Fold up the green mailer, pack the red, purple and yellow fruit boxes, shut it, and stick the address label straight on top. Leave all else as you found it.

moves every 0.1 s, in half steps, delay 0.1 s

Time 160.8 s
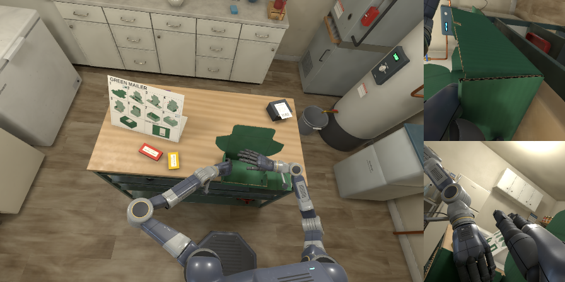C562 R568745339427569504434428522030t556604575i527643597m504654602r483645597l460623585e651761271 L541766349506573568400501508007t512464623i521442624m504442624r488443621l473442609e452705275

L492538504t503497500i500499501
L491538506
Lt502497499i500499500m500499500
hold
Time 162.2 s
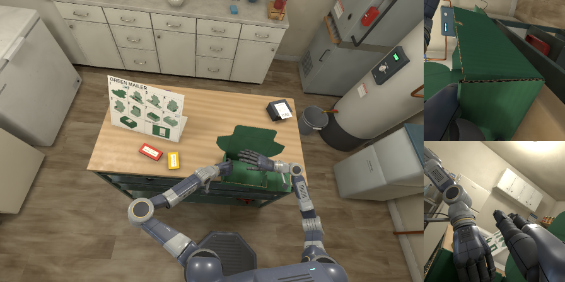C562 R568745338427569504434428522030t556604575i527643597m504654602r483645597l460623585e651761271 L542767348507575566400501508010t513466624i521440625m505441624r488443621l473442609e452707276

hold
R536510493499502494500 L487534508t502498500i500499500r500499500
R574516482498504492500 L488524507t502501500i500497500m499497500r500496500l499496500
R590518476498506492500e537508452 L491512506t501508501i500492501m499492501r500495500l499490500
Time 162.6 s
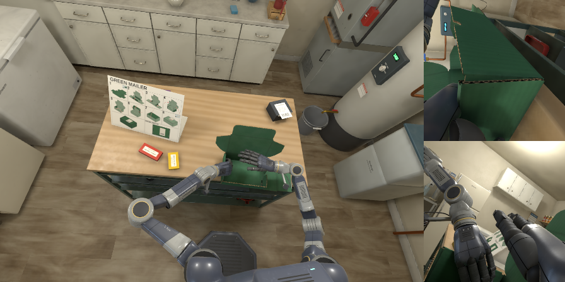C562 R571746338429570504433430522030t556604575i527643597m504654602r483645597l460623585e653761269 L541767348506575566400501508010t514465624i521440625m505441624r488442621l473442609e452707276

R590516474498506492500 L492502504t501512501i500490501m500488501r500487500l501490500
R588516472498504489500 L493492503r500490500l500489500e494490491
R585514473498504489500 L496486499r500492500l500493500
R588514472498504489500e524496461 L499484497
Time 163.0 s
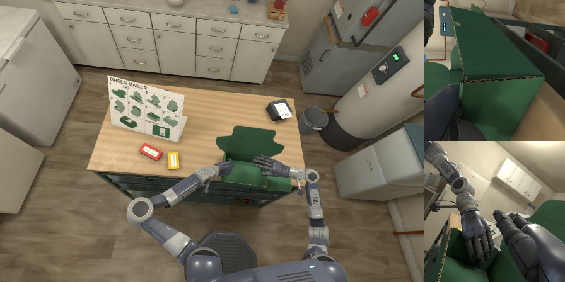C562 R592750333433574507429434526030t556604575i527643597m504654602r483645597l460623585e660764259 L541766349506573568400500508030t515476625i521430626m504430625r488431621l473431609e452704275

R589516471498506489500e522492460 L502480494
R585518466499508487500e522498457 L502462494
R582518461499512487500e518504452 L501438496
R577516450498518484500 L501422496
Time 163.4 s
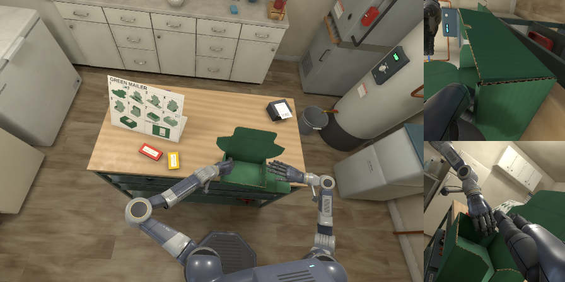C562 R611753327440580509426441531030t556604575i527643597m504654602r483645597l460623585e665764249 L541761349506571570400500509034t515478625i521429626m504429625r488428621l472427609e451701274

R572516442499522480500 L507422493498500499500e499488494
R570516439498524477500 L538448487491500496500e514498519
R569516440498524477500 L568480485481500492500e535496545
R571516441499524480500 L578508487479500491500e544496553
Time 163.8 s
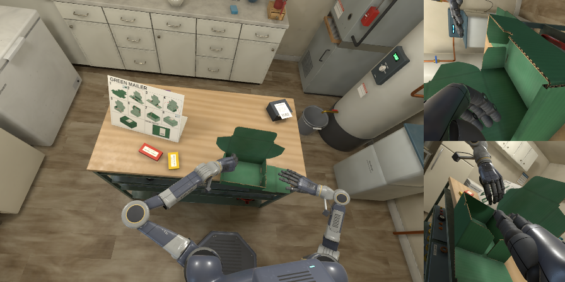C562 R628757315454587517424451543030t556604575i527643597m504654602r483645597l460623585e666767234 L544746347507573568400502509034t515478625i521429626m504429625r488428621l472427609e452697273

R566514445498524482500 L569530491481500492500e542508549
R539508463499514487500 L548556493488502492500e532524538
L528568497493502493500e518540527
L513546499e507534514
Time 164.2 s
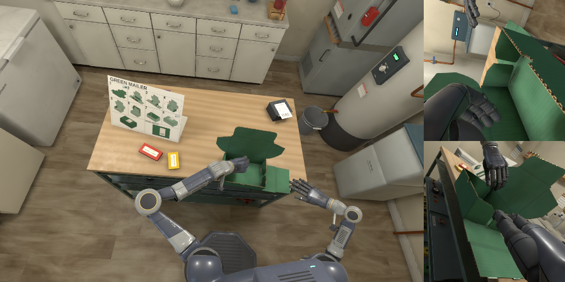C562 R642760305469592523427461556030t556604575i527643597m504654602r483645597l460623585e663770223 L559752345512581558401509509034t515478625i521429626m504429625r488428621l472427609e460698283

L501516498
R499500497500500500500
R499500497
hold
